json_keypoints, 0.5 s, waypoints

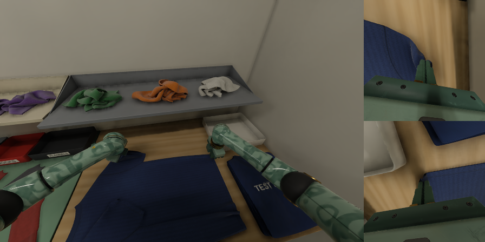R 534 -172 45, 12 2 -99, -97 -20 -13, 3. L 524 337 81, 39 32 -86, 92 -22 34, 1. Base. Head 0 40. Camera 133 0 640, 76 0 -64, 0 -100 0
{"right": {"points": [519.5, -173.7, 164.2, 545.8, -169.4, 46.6, 523.0, -174.0, 43.7]}, "left": {"points": [476.5, 298.3, 184.7, 533.4, 334.6, 84.9, 513.8, 339.2, 77.7]}, "base": [0.0, 0.0, 0.000], "head": [-0.001, 0.699]}

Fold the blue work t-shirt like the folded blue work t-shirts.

{"right": {"points": [492.0, -179.5, 176.5, 527.7, -172.9, 61.5, 504.0, -177.7, 56.5]}, "left": {"points": [427.8, 304.4, 219.6, 490.7, 330.0, 120.2, 472.8, 332.0, 111.4]}, "base": [0.1, -0.1, 0.000]}
